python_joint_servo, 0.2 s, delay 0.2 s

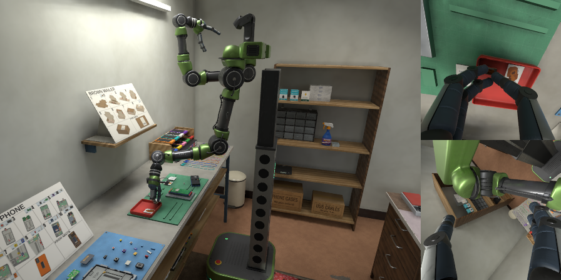R joints -34 80 95 7 100 -3, 306 -111 1761, -57 -42 -71, 50 51 -70, 126, tips 0 -75 146, 12 74 147, -12 74 147. L joints 27 4 82 -38 -73 -104, 445 467 907, 0 0 -100, -10 99 0, 0, tips 0 9 145, 12 -13 148, -12 -2 144. Torso joints 823. Base. Camera -202 1627 1694, 26 -91 -31, -96 -28 2
right.servo_j([-0.594, 1.392, 1.663, 0.121, 1.753, -0.057])
right.gripper.move(0.126)
right.move_thumb(0.000, -0.075, 0.146)
right.move_index(0.012, 0.074, 0.147)
right.move_middle(-0.012, 0.074, 0.147)
left.servo_j([0.464, 0.071, 1.430, -0.669, -1.282, -1.807])
left.gripper.move(0.000)
left.move_thumb(0.000, 0.009, 0.145)
left.move_index(0.012, -0.013, 0.148)
left.move_middle(-0.012, -0.002, 0.144)
torso.move(0.823)
base.move(0.000, 0.000, 0.000)

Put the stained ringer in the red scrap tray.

right.servo_j([-0.593, 1.392, 1.664, 0.122, 1.752, -0.057])
left.servo_j([0.483, 0.103, 1.322, -0.688, -1.208, -1.768])
left.move_thumb(0.000, 0.002, 0.142)
left.move_index(0.012, -0.003, 0.144)
